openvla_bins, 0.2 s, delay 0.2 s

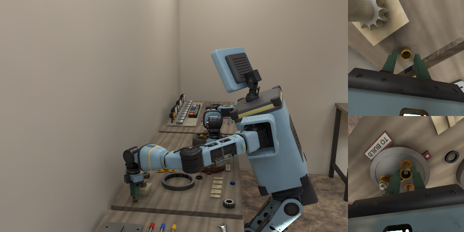R 233 240 2001, 1 96 26, -54 23 -81, 27. L -190 384 1661, 1 97 26, 51 21 -83, 40. Base. Camera 831, -1 -97 -26

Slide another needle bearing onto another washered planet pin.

128 132 129 128 128 128 0 129 130 129 128 128 128 92 128 128 128
